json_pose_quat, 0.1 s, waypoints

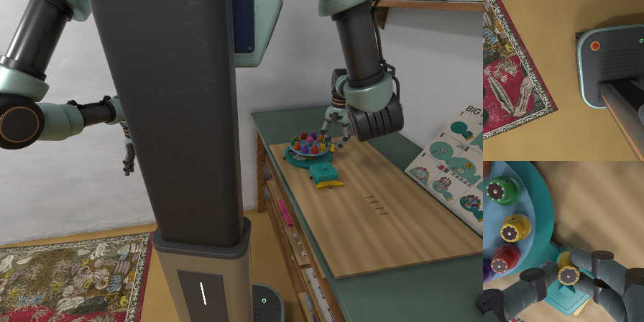R 390 -352 127, 0 0 -100, -48 -88 0, 8, tips 0 -12 145, 12 13 147, -12 14 146. L 159 281 110, 0 0 -100, -17 -99 0, 126, tips 0 75 145, 12 -74 147, -12 -74 147. Base. Camera -497 -170 608, 83 16 -54, 16 -99 -4
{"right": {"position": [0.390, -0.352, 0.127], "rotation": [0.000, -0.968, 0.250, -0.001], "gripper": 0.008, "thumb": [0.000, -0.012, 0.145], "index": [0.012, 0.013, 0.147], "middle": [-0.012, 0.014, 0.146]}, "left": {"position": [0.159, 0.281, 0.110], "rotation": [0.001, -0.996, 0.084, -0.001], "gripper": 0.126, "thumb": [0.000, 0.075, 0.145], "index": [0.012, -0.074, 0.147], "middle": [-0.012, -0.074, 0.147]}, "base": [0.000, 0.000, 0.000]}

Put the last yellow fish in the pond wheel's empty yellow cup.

{"right": {"position": [0.427, -0.314, 0.136], "rotation": [-0.001, -0.973, 0.233, -0.001], "gripper": 0.000, "thumb": [0.000, -0.003, 0.142], "index": [0.012, 0.007, 0.145], "middle": [-0.012, 0.008, 0.144]}, "left": {"position": [0.159, 0.281, 0.111]}}
